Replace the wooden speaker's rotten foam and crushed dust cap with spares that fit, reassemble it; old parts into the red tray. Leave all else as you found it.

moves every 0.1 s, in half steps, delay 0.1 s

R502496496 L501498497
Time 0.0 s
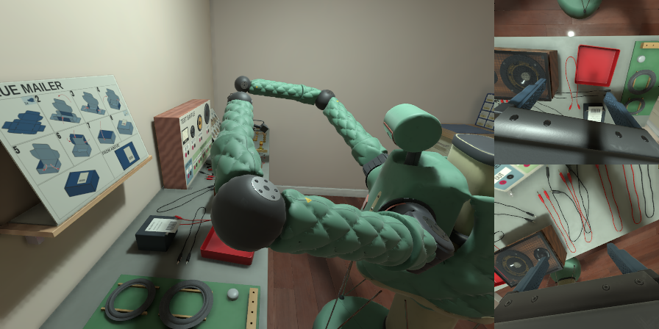C523 R494579581500600500533500595110e618545602 L494585450500600500467500405110e503551326

hold
R501498497
Re485498498 Le494502506
Re486494499 Le491498505
Re487492501 Le491496505
Re485492502 Le491496505
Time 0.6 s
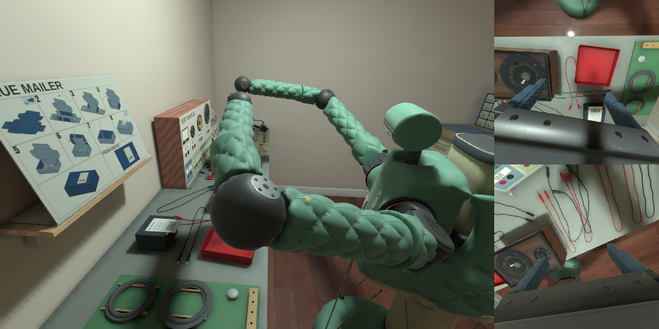C523 R494579581500600500533500595110e618544602 L494585450500600500467500405110e502550326

Re485490502 Le490494503
Re485486502 L502500496e490492503
Re485486502 Le489490504
Re486484504 Le489488504
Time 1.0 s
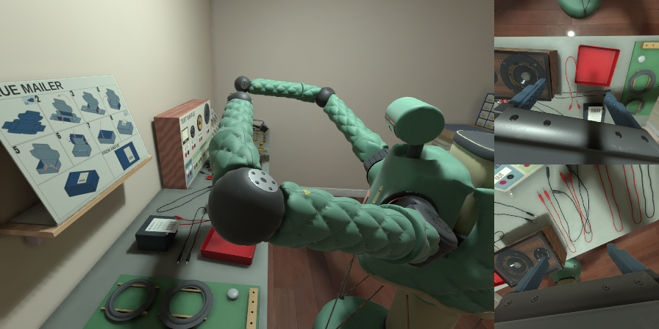C523 R494579581500600500533500595110e618541604 L494585450500600500467500405110e502547325

Re486482504 L502498499e489486504
Re486480504 Le489486504
Re486478504 Le489484504
R502498496e486478504 Le489484504
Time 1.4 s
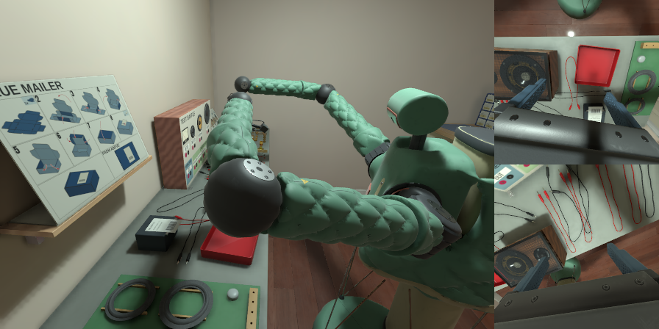C523 R494579581500600500533500595110e618535606 L494585450500600499467499405110e500541325

Re483478503 Le489484504
Re483478503 Le489484504
Re483480503 Le489486504
Re483480503 Le489486504
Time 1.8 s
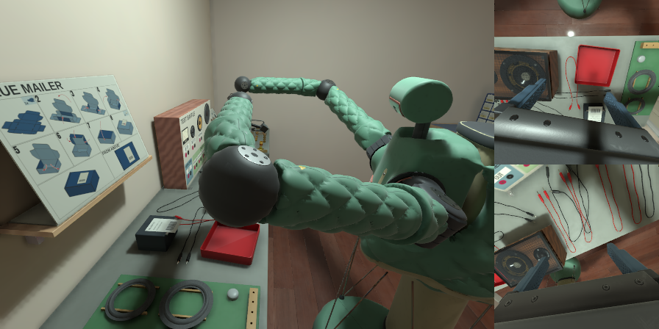C523 R494579581500600500533500595110e619530607 L494585450500600500467500405110e499537324

Re483478503 Le489484504
Re482476501 Le489482504
Re482476501 Le490484506
R502496496e482480501 Le490486506
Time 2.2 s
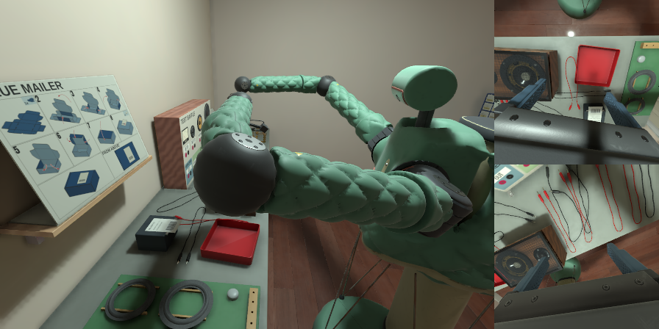C523 R494579581500600500533500595110e619524608 L494585450500600500467500405110e497531324

Re482480501 Le490486506
Re479478501 Le490484506
Re479478501 Le488484507
Re479476501 Le488484507
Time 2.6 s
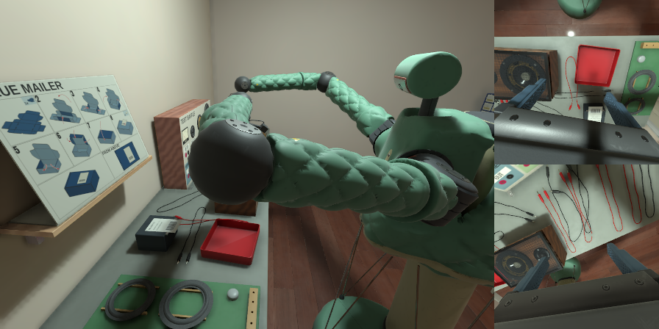C523 R494579581500600500533500595110e618519610 L494585450500600500467500405110e496527324

Re479474501 Le490482506
Re479476501 Le491482508
Re479476501 Le491482508
Re478480499 Le491486508
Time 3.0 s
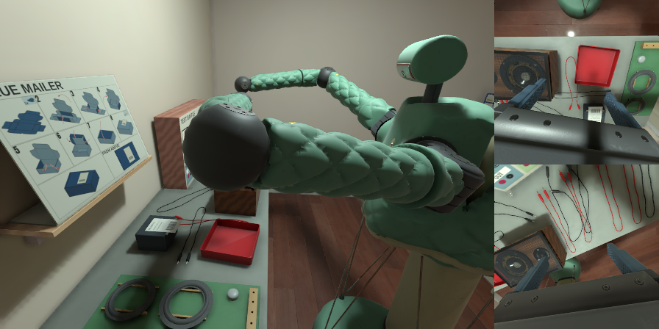C523 R494579581500600500533500595110e618513610 L494585450500600500468500405110e495521324

R501494497e480482498 L502496496e491490508
Re480486498 Le491494508
R502494496e480488498 Le493494509
Re480492498 Le493494509
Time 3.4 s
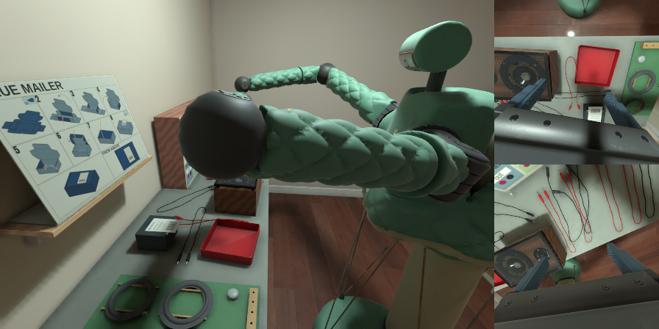C523 R494579581500600500533500595110e617509611 L494585450500600500467500405110e494519324

hold
Re481496495 L502494499e493500509
Le493502509
R501492497
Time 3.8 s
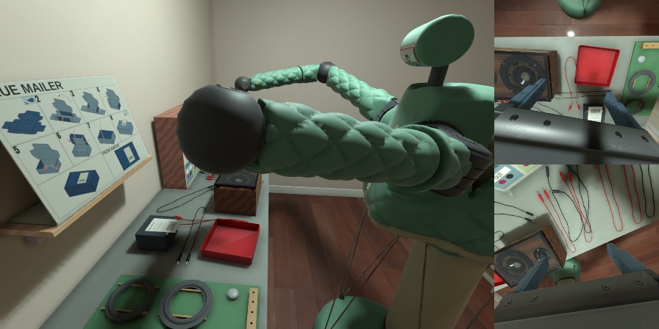C523 R494579581500600500533500595110e617507611 L494585450500600500467500405110e494517324

hold
hold
hold
hold
B501495503
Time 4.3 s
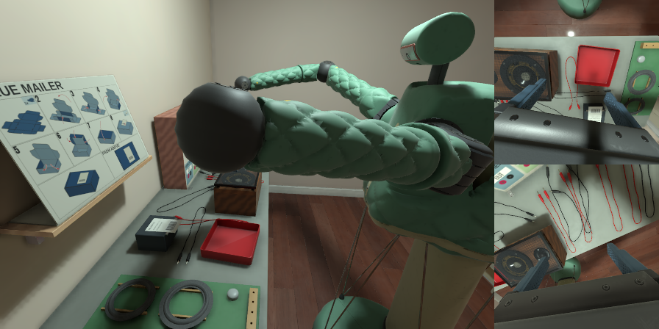C523 R494579581500600500533500595110e617507611 L494585450500600500467500405110e494517324

B502486509
B504475516
B506465522
B508458526
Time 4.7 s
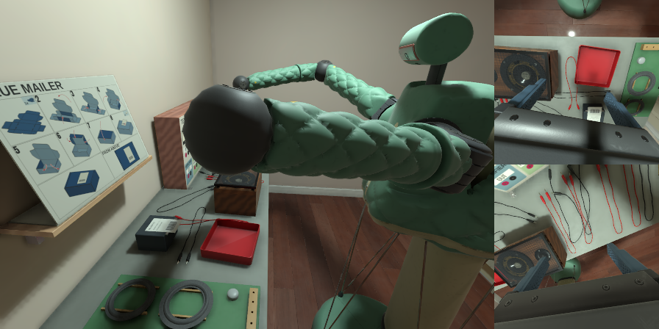C523 R490578582500600500529500596110e610507620 L494585451500600500471500404110e500517328

B509453529
B509451531
B509454530
B508458527
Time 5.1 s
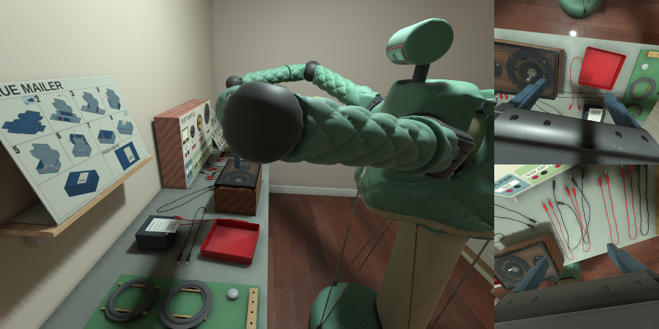C523 R480579588500600499522501598110e599507632 L495585458500600499478499402110e509517333

B506465522
B504475515
B502486509
hold
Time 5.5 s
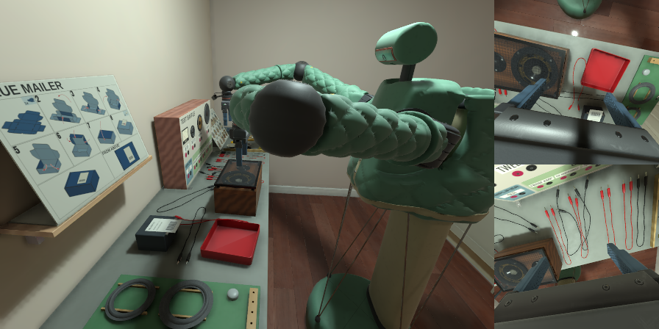C523 R472579592500600500515500599110e587506643 L495585463500600499485499401110e518517338

hold
hold
L501498502
hold
